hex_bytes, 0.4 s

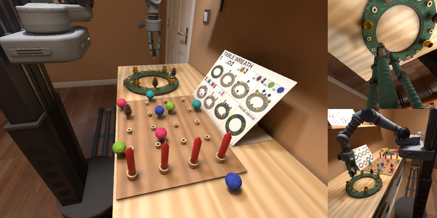R -60 277 1081, 0 100 -1, 43 -1 -90, 37. Base. Camera 457, 2 56 83, 100 -3 0

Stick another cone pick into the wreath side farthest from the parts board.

79755C9AC800800800BCA800800800
